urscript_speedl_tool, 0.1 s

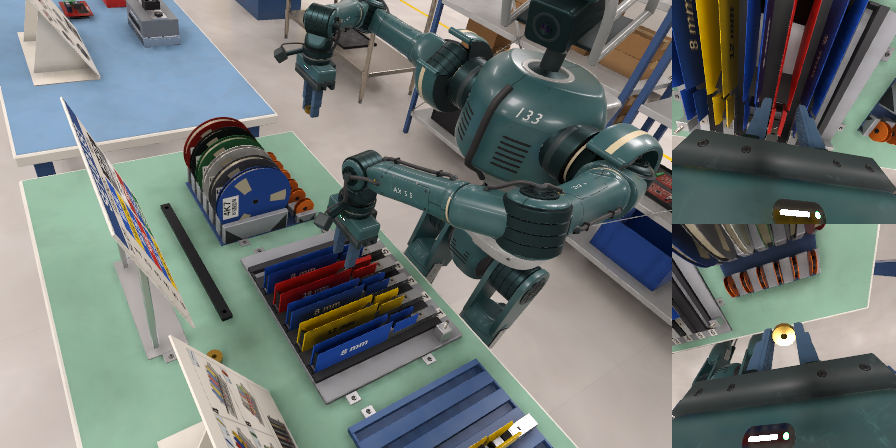R 21 567 1054, 0 100 0, -50 0 87, 29. L 116 680 681, -1 100 0, -52 0 85, 35. Base. Camera 783, 10 66 75, 99 -14 0

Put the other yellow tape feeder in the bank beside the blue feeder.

speedl(in_tool([0.000, 0.000, 0.000, 0.00, 0.00, 0.00]), a=5) # right
rq_move(255) # right
speedl(in_tool([-0.005, -0.239, 0.001, 0.00, 0.00, 0.00]), a=5) # left
rq_move(175) # left
set_base([0.000, 0.000, 0.00])
